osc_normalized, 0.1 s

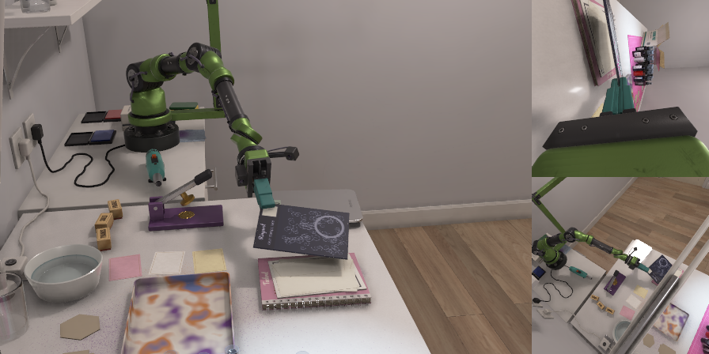R 708 295 853, 93 12 -34, 34 4 94, 2. Camera 1826 205 1399, -92 7 -40, 9 100 -3

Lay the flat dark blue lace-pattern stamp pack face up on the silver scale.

[-0.063, 0.018, 0.010, -0.007, -0.010, 0.014, 1.00]
